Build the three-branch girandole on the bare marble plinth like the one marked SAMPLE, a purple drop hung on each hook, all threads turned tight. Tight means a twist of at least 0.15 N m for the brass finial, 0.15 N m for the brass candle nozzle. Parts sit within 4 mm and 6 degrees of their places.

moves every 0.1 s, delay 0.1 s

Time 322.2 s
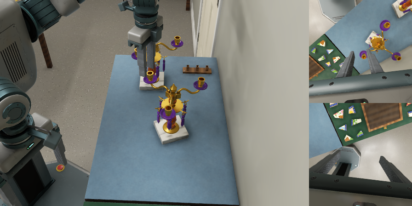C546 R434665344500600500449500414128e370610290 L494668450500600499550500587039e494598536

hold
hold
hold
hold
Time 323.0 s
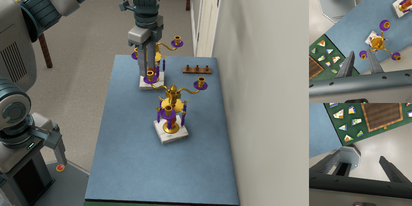C546 R434665344500600500449500414128e370610290 L494668451500600499550500587039e493598536

done
